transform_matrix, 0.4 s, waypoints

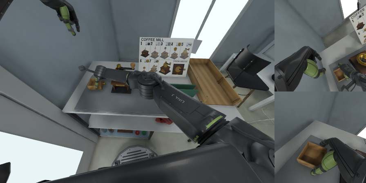R 638 194 60, 6 42 -91, 99 -14 0, 96, tips 15 -9 123, 24 103 125, 6 105 125, -10 40 66, -21 39 59. L 652 193 395, -1 0 -100, -98 18 1, 19, tips 15 -23 124, 15 -71 125, 6 -44 74, -10 -40 66, -21 -39 60. Base. Camera 99 -11 559, 61 -11 -78, -18 -98 0
right matrix: 0.122 0.991 0.058 0.638 0.898 -0.136 0.418 0.194 0.422 0.001 -0.906 0.060; gripper: 0.096; thumb: 0.015 -0.009 0.123; index: 0.024 0.103 0.125; middle: 0.006 0.105 0.125; ring: -0.010 0.040 0.066; little: -0.021 0.039 0.059
left matrix: -0.176 -0.984 -0.007 0.652 -0.984 0.176 -0.002 0.193 0.003 0.007 -1.000 0.395; gripper: 0.019; thumb: 0.015 -0.023 0.124; index: 0.015 -0.071 0.125; middle: 0.006 -0.044 0.074; ring: -0.010 -0.040 0.066; little: -0.021 -0.039 0.060
base: 0.000 0.000 0.000

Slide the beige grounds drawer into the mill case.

right matrix: 0.123 0.991 0.059 0.638 0.898 -0.136 0.418 0.194 0.422 0.001 -0.906 0.049; gripper: 0.082; thumb: 0.015 -0.001 0.124; index: 0.024 0.097 0.125; middle: 0.006 0.097 0.125
left matrix: -0.176 -0.984 -0.008 0.652 -0.984 0.176 -0.002 0.193 0.003 0.007 -1.000 0.395; gripper: 0.018; thumb: 0.015 -0.024 0.124; middle: 0.006 -0.043 0.074
